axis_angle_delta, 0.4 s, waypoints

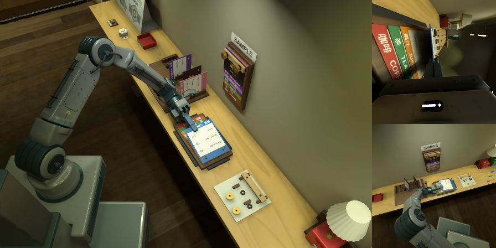R 291 -479 52, -80 -55 -23, -20 -12 97, 1. Base. Camera -407 -466 984, 61 2 -79, 1 -100 -1

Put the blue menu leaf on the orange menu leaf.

position: 0.0 0.0 0.0; rotation: -0.83 0.53 0.17 0.1; gripper: 5.1
base: 0.0 0.0 0.0
